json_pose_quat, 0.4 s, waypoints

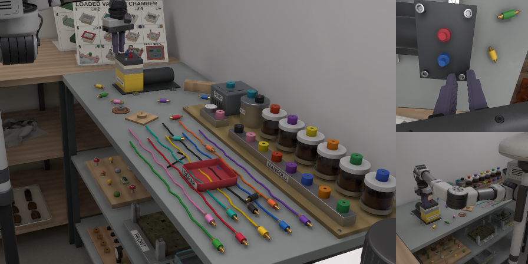R 699 276 147, 0 0 -100, -99 -17 0, 16. Base. Camera -174 -1436 680, 54 73 -41, 82 -58 5
{"arm": {"position": [0.699, 0.276, 0.147], "rotation": [0.001, -0.764, 0.645, 0.002], "gripper": 0.016}, "base": [0.000, 0.000, 0.000]}

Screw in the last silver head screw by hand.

{"arm": {"position": [0.699, 0.276, 0.151], "rotation": [0.001, -0.967, 0.256, -0.001]}}
